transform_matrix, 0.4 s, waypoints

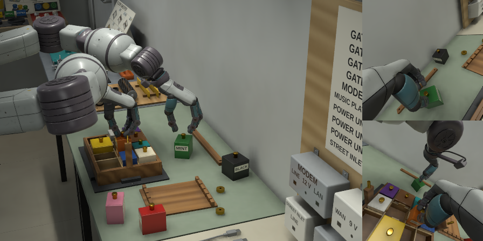R 680 -39 985, 0 -1 -100, 99 -12 0, 6, tips 21 42 154, 34 68 155, 9 68 154. L 893 -20 956, -1 0 -100, -94 35 1, 31, tips 21 -33 153, 33 -84 155, 9 -84 154. Base. Camera 364 -1605 1708, 29 87 -40, 95 -32 -2
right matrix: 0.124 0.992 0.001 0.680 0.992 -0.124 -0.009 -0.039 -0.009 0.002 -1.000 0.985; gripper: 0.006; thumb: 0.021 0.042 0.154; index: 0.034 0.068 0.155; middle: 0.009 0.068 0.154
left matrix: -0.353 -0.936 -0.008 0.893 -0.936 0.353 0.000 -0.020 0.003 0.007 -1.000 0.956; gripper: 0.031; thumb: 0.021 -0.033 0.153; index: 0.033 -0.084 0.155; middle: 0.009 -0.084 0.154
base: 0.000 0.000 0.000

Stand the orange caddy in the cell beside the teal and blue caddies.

right matrix: 0.124 0.992 0.001 0.680 0.992 -0.124 -0.009 -0.039 -0.009 0.002 -1.000 0.979; gripper: 0.000; thumb: 0.024 0.049 0.152; index: 0.033 0.065 0.154
left matrix: -0.353 -0.936 -0.007 0.893 -0.936 0.353 0.000 -0.020 0.003 0.007 -1.000 0.957; thumb: 0.021 -0.032 0.153; middle: 0.009 -0.083 0.154
